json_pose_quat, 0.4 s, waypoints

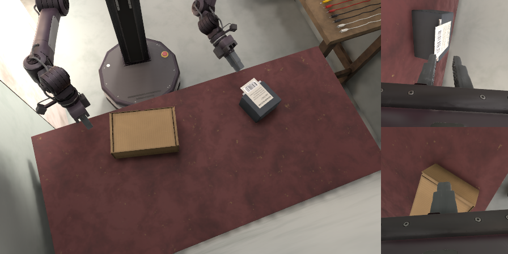R 617 -207 984, 38 16 -91, -84 -35 -41, 0. L 493 390 937, 87 39 -31, 28 13 95, 26. Base. Camera 1054 10 1975, -33 12 -94, 25 97 3
{"right": {"position": [0.617, -0.207, 0.984], "rotation": [0.174, -0.813, 0.544, -0.116], "gripper": 0.000}, "left": {"position": [0.493, 0.390, 0.937], "rotation": [0.321, 0.437, 0.681, 0.492], "gripper": 0.026}, "base": [0.000, 0.000, 0.000]}

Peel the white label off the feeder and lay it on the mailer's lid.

{"left": {"position": [0.527, 0.404, 0.910], "rotation": [0.319, 0.434, 0.683, 0.493]}}
